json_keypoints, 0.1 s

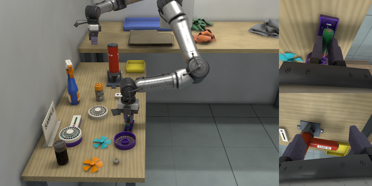R 504 51 244, 6 11 -99, 39 -92 -8, 94. L 207 584 51, 0 0 -100, -100 3 0, 16. Base. Camera 33 1632 830, 10 -85 -51, -99 -11 -1
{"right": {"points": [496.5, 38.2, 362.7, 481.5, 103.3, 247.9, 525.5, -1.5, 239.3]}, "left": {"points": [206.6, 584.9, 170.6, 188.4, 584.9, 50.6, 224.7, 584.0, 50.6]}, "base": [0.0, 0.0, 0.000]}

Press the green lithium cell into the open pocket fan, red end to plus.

{"right": {"points": [496.6, 38.3, 362.8, 481.6, 103.4, 248.0, 525.6, -1.5, 239.4]}, "left": {"points": [206.0, 586.1, 161.0, 195.9, 585.9, 41.1, 215.9, 585.4, 41.0]}, "base": [-0.2, -0.1, 0.000]}
